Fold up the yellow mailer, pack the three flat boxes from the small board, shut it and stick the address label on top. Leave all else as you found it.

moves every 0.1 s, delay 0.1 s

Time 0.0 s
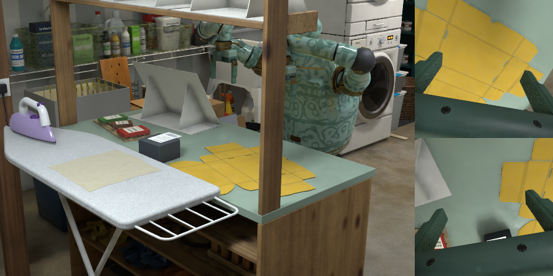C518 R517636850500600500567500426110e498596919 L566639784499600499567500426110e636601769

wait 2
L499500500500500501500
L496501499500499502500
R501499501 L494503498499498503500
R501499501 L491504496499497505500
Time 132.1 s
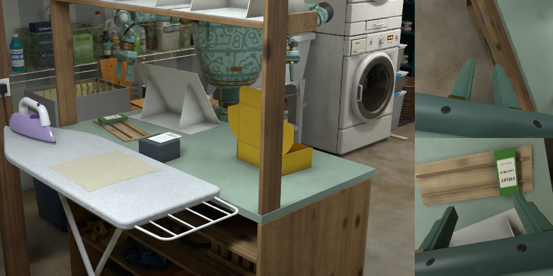C518 R406645899483598488442500581079e401585977 L588646894506589455401500487026e636581966

B497498500
hold
B499499500
hold
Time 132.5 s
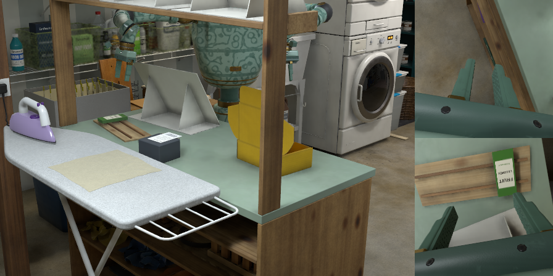C518 R406646900483598488442500581079e400585978 L587646895506589455401500486026e636581967

hold
B499500500
B498499500
B497498500
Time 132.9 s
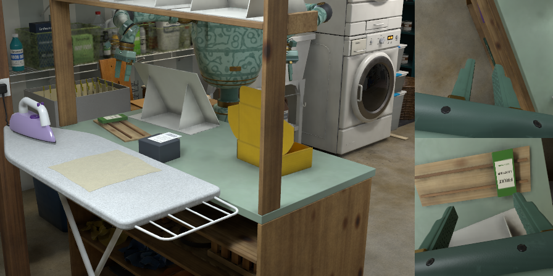C518 R405646900483598488442500581079e400585978 L587646895506589455401500486026e635581968

B496498500
B496498501
B497497501
B496497500
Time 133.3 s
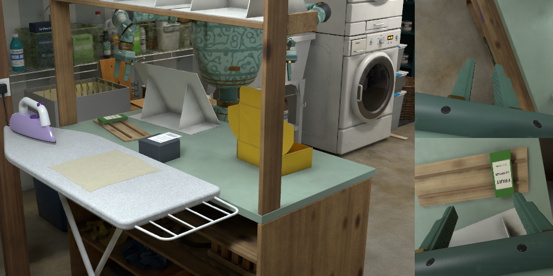C518 R404646901483598488441500581079e399585979 L586646896506589455401500486026e634581969

B496497500
B496497500
B496498500
B497498501
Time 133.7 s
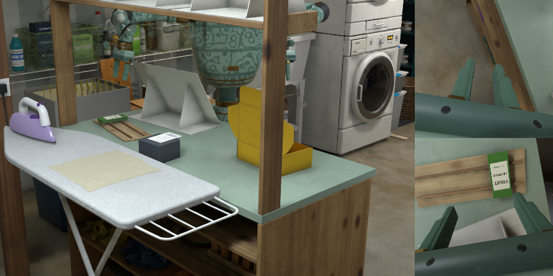C518 R403646903483598488441500581079e397585981 L584646898506589455401500486026e633581971

B497498501
B497498500
hold
hold
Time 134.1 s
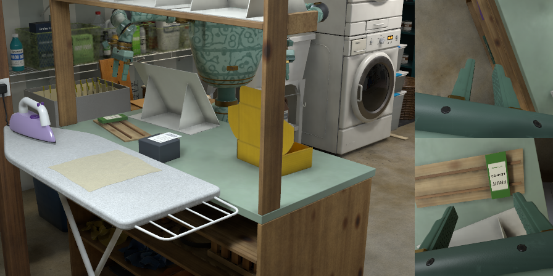C518 R402646904483598488441500581079e396585982 L583646899506589455401500486026e632581972

hold
hold
hold
R497509502
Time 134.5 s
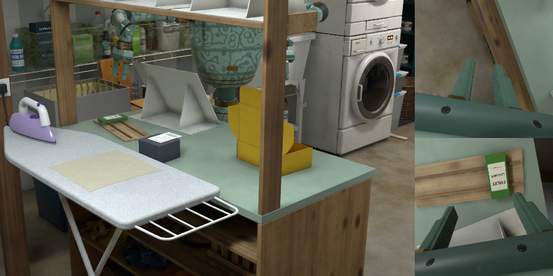C518 R402646904483598488441500581079e396585982 L583646899506589455401500486026e632581972

R494520503
R490533505
R487542507500501500500
R487543507
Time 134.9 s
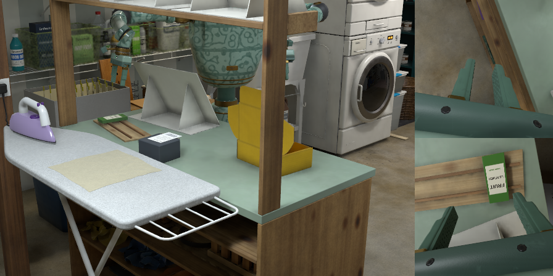C518 R399654905483598488441500581079e396587982 L583646899506589455401500486026e632581972

R488539506
R491530505
R494520503
R497509502
